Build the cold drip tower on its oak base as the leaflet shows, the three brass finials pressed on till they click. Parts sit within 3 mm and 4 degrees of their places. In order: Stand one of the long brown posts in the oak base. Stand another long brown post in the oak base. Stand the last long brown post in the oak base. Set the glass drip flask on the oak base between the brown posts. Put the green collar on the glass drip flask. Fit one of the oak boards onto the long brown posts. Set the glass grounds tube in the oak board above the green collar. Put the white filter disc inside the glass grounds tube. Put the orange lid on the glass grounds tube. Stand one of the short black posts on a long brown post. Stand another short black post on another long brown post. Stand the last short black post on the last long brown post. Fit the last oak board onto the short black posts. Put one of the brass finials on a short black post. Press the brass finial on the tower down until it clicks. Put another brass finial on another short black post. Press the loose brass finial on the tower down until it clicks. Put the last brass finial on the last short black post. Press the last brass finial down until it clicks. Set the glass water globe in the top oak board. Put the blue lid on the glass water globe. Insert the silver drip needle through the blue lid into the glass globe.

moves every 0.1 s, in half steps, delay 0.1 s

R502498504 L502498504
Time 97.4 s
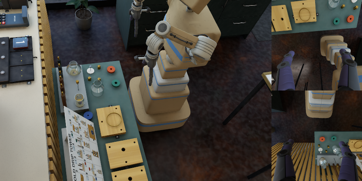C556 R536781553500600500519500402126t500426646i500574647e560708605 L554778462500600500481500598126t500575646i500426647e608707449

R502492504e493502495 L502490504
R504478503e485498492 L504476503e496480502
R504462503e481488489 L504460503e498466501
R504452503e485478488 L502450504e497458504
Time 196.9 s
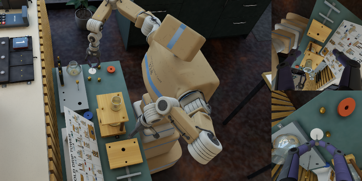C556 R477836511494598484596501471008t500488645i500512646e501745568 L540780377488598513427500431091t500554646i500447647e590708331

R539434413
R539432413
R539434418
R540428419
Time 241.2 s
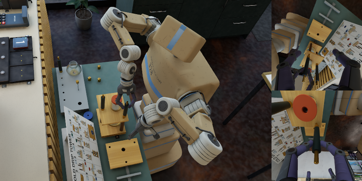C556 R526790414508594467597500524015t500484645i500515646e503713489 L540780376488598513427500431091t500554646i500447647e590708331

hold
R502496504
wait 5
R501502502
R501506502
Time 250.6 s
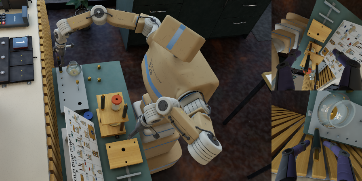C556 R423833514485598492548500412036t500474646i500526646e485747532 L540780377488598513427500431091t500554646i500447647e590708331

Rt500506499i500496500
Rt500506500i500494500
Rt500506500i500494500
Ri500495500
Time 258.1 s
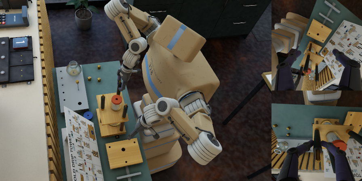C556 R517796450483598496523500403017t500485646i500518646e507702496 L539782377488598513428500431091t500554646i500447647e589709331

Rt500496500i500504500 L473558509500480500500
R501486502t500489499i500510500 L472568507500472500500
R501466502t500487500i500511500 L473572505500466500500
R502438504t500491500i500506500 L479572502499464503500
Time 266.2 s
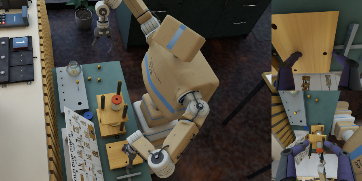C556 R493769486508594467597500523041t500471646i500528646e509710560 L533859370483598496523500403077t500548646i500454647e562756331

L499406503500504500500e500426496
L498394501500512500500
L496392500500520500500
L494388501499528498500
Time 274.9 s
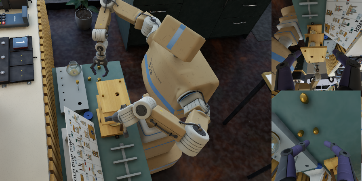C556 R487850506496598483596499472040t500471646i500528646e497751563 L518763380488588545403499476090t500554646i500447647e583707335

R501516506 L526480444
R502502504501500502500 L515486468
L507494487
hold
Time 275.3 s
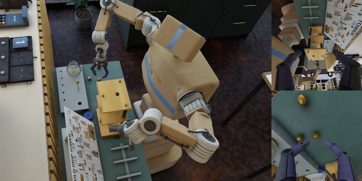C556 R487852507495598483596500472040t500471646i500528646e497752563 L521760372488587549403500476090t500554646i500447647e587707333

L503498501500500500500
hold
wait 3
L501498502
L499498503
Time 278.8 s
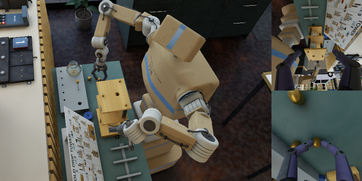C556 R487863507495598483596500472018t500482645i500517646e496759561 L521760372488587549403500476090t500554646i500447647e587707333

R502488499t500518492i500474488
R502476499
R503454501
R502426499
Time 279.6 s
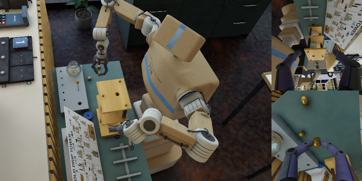C556 R487839506494598483596500471018t500483645i500517645e499744565 L521760372488587549403500476090t500554646i500447647e587707333

R504390480 L503498501
R505394475
R504394469
R503396462e499432467
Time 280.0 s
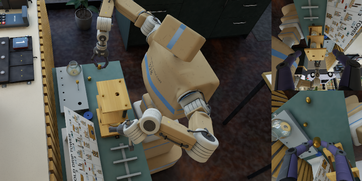C556 R487816501494598483596501471018t500483645i500517645e499733563 L521760372488587549403500476090t500554646i500447647e587707333

R506400454e502422459
R505406448e503426452
R506416441e502432445
R507426438e506434441
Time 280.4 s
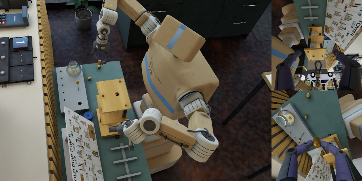C556 R488796491494598483596501471018t500483645i500517645e500716553 L521760372488587548403500476090t500554646i500447647e587707333

R507436434e506442436
R507442425e503454429
R508450418e498464420
R507460416e499472418
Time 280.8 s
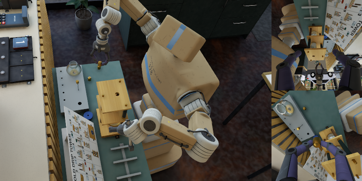C556 R489782475495599484596500471018t500483645i500517645e501705538 L521760372488587548403500476090t500554646i500447647e587707333

R507470411e500480415
R508478409e502486411
R510484405e507490407
R511490402e511496402
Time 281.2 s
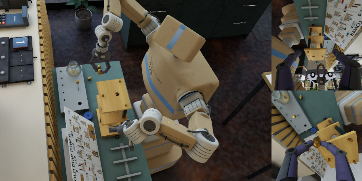C556 R490777455495599484596500471018t500483645i500517645e502701518 L521760372488587549403500476090t500554646i500447647e587707333

R518488402e519498401
R526482409e529498411
R528482423
R521492444
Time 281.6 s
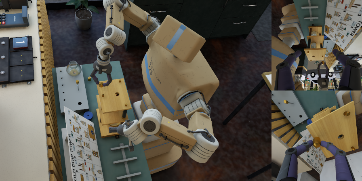C556 R494774433495599484596500471018t500483645i500517645e508701498 L521760371488587549403500476090t500554646i500447647e587707333

R512502467
R504512487
R501512497
R501506502
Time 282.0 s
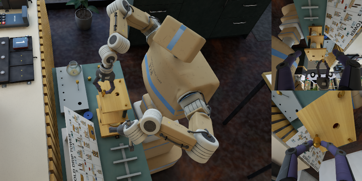C556 R496776426495599484596500471018t500483645i500517645e509702493 L521760372488587549403500476090t500554646i500447647e587707333

hold
hold
hold
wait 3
R501498506
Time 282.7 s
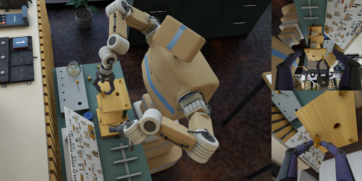C556 R496776426495598483596500471018t500483645i500517645e509702493 L521760372488587549403500476090t500554646i500447647e587707333

hold
R501498506
hold
hold
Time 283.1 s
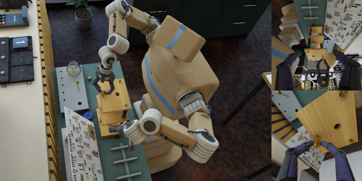C556 R496776426495598483596500471018t500483645i500517645e509702494 L521760372488587549403500476090t500554646i500447647e587707333

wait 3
R504502503
R503506501
R501506502
R502504504
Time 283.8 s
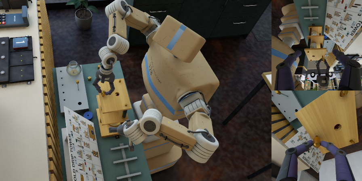C556 R496778426495598483596500471018t500483645i500517645e508703493 L521760372488587549403500476090t500554646i500447647e587707333

R502504504
R502506504
R502512504
R502518504
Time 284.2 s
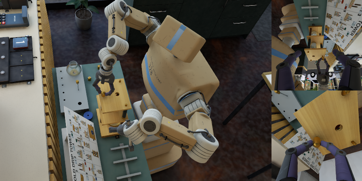C556 R496779426495598483596500471018t500483645i500517645e507704493 L521760372488587549403500476090t500554646i500447647e587707333

R502512504
hold
hold
hold
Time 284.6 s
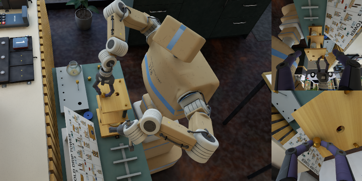C556 R496782426495598483596500471018t500483645i500517645e506705493 L521760372488587549403500476090t500554646i500447647e587707333

hold
Rt500509497i500487496
R503496505t500499500i500499500
R503494505t500498500i500502500
R502492504
R501484502
R504480503
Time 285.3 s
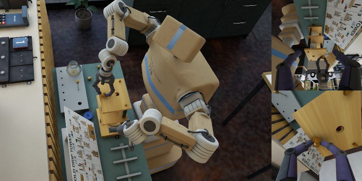C556 R496780426495598483596500471023t500480645i500520646e507704493 L521760372488587549403500476090t500554646i500447647e587707333

R504486503
Rt500499500
Rt500498501i500501501
Ri500502501
Rt500503501i500497501
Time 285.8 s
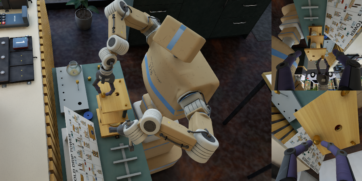C556 R496779426495598483596500471025t500479646i500520646e508704493 L521760372488587549403500476090t500554646i500447647e587707333

Rt500505500
Rt500505500i500495500
Rt500505500i500495500
Rt500501500i500495500
Rt500505498i500492497
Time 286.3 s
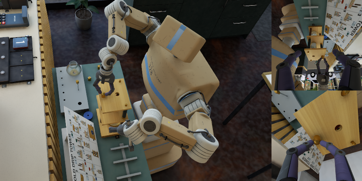C556 R496779426495598483596500471016t500484647i500516647e508704493 L521760372488587549403500476090t500554646i500447647e587707333

Rt500506497i500492496
Rt500508497i500491496
hold
R502500504
R502502504
R502506504
R502510504
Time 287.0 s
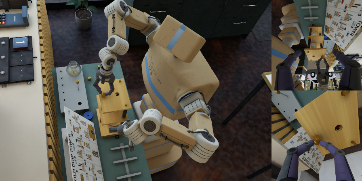C556 R496779426495598483596500471014t500485646i500515646e507704493 L521760372488587549403500476090t500554646i500447647e587707333

R502514504
R502518504
hold
hold
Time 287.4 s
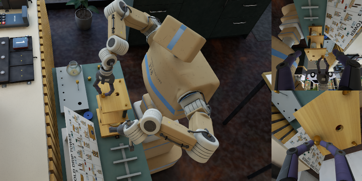C556 R496780426494598483596500471015t500485645i500516646e507704494 L521760372488587549403500476090t500554646i500447647e587707333

hold
Rt500503499i500495499
R504512504t500499500i500499500
Rt500498500i500502500
Rt500497500i500504500
hold
Ri500501500
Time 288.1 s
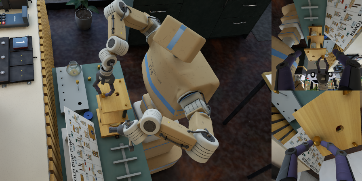C556 R496781426495598483596500471022t500481646i500520646e506705493 L521760372488587549403500476090t500554646i500447647e587707333

R502498504
Ri500499500
hold
hold
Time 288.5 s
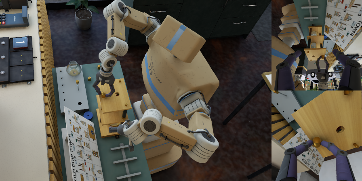C556 R496781426495598483596500471023t500480646i500519646e506705493 L521760372488587549403500476090t500554646i500447647e587707333

Rt500499501i500497501
hold
Ri500497501
Rt500505498i500494498
Rt500514495i500482492
Rt500522490i500471484
Rt500522490i500469483
Rt500523489i500468483
R502494504
R502492504t500522490
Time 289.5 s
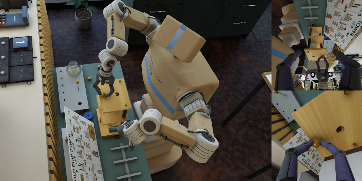C556 R496782427495598483596500471017t500483645i500516646e506705493 L521760372488587549403500476090t500554646i500447647e587707333

hold
R504494503
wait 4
R502498504t500512495i500483493
R502502504t500499500i500499500
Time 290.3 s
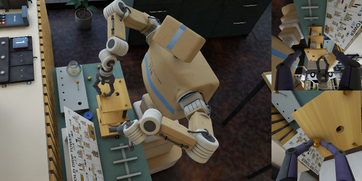C556 R496781426495598483596500471017t500483645i500516646e506705493 L521760372488587549403500476090t500554646i500447647e587707333

Rt500498500i500502500
R502496504t500496500i500504500
R502484504t500492500i500509500
R500468504t500491500i500510500
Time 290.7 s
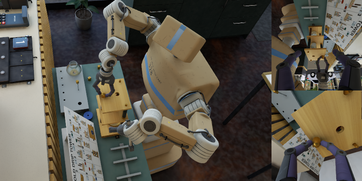C556 R496781427495598483596500471024t500479645i500520646e507705493 L521760372488587549403500476090t500554646i500447647e587707333

R500446509t500494500i500507500
R499432516
R497444535
R492472555
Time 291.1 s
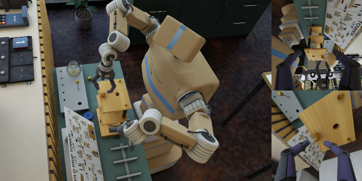C556 R496769429495598483596500471040t500471646i500528646e510699497 L521760372488586549403500476090t500554646i500447647e587707333

R486508574e475498566
R483536587e463512581
R484550593497500499500e456524591
R485552595496500500500
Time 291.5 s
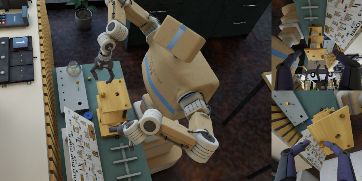C556 R493773445495598482596500471040t500471646i500528646e503701516 L521760372488586549403500476090t500554646i500447647e587707333

R486552592495500503500
R484556593495500503500
R485560590494500501500
R484566589494500501500
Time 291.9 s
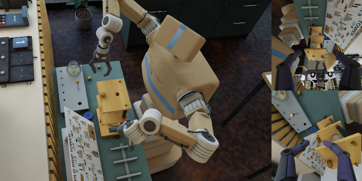C556 R489786465493597477596500471040t500471646i500528646e497710537 L521760372488586549403500476090t500554646i500447647e587707333

R485572581494500501500
R486574574495500503500e500560576
R487578572493500504500e510560573
R489578571493500504500
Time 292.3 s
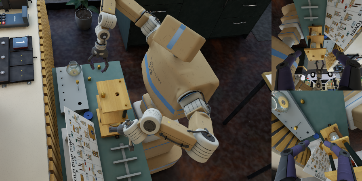C556 R485802482492596472596500472040t500471646i500528646e498724556 L521760372488587549403500476090t500554646i500447647e587707333

R490578574495500503500
R493574575495500503500
R498574580
R502570580498500501500
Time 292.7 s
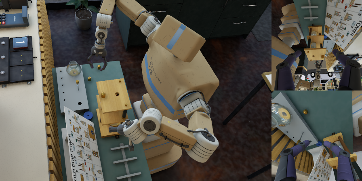C556 R483820498491594467596499472040t500471646i500528646e505739572 L521760372488587549403500476090t500554646i500447647e587707333

R505568580
R507566581
R506566582501502502500
R506568584
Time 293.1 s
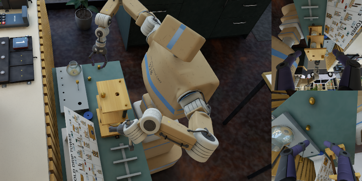C556 R484836516491594467596499472040t500471646i500528646e518749583 L521760372488587549403500476090t500554646i500447647e587707333

R506562578
R506554569
R505540549501500502500
R505526527
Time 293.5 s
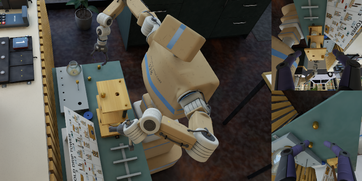C556 R485849532491594467596499472040t500471646i500528646e525753587 L521760372488587548403500476090t500554646i500447647e587707333

R503512510
hold
hold
hold
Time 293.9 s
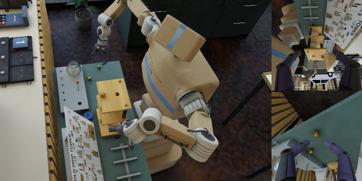C556 R485852535491594467596500472040t500471646i500528646e525753587 L521760372488587548403500476090t500554646i500447647e587707333

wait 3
R503496496
R502494495
hold
hold
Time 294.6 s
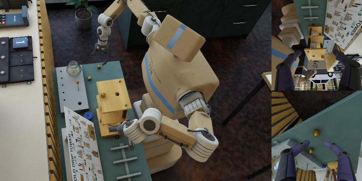C556 R485852534490594467596500472040t500471646i500528646e525753587 L521760372488587548403500476090t500554646i500447647e587707333

R502508499
R502520499
R502534499
R502540499
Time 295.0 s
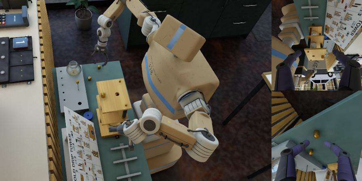C556 R485857534491594467596500472040t500471646i500528646e522753585 L521760372488587548403500476090t500554646i500447647e587707333

R502534499e482514487
R502524499
hold
R503500501
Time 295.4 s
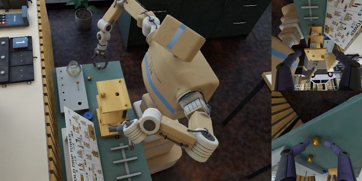C556 R485863534491594467596500472040t500471646i500528646e519756583 L521760372488587548403500476090t500554646i500447647e587707333

hold
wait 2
R501498502
R503500505
hold
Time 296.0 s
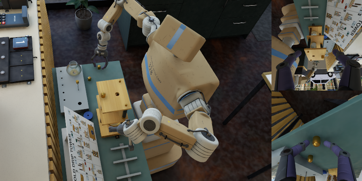C556 R485863534491594467596500472040t500471646i500528646e519756583 L521760372488587548403500476090t500554646i500447647e587707333

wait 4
Rt500504501i500496501
hold
Rt500504500i500496500
Rt500506500i500494500
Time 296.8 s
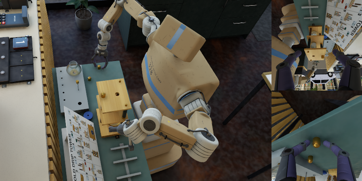C556 R485863534491594467596500472034t500475646i500525647e519756584 L521760372488587548403500476090t500554646i500447647e587707333

Rt500506500i500494500
Rt500505500i500495500
Rt500505500i500495500
Rt500501500i500494500
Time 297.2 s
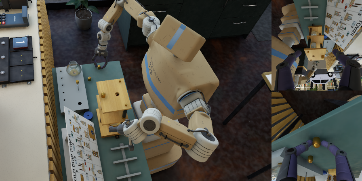C556 R485863534490594467596500472021t500481647i500519647e519756584 L521760372488587548403500476090t500554646i500447647e587707333

Rt500502499i500498499
Rt500508496i500488495
Rt500516493i500478490
Rt500520491i500472486
R502490499t500519492
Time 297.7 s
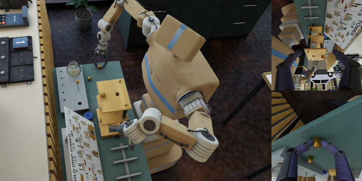C556 R485863534491594467596500472018t500483645i500517646e519756584 L521760372488587548403500476090t500554646i500447647e587707333

R501476497
R498458483
R494440461
R489432438
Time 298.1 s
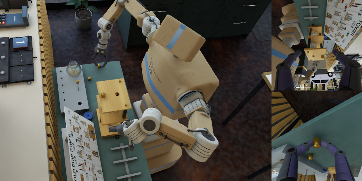C556 R484857532490594467596500472017t500483645i500517646e521754585 L521760372488587548403500476090t500554646i500447647e587707333

R485430420e466496477
R485432416500498500500
R485430411500494500500
R487430412500492500500
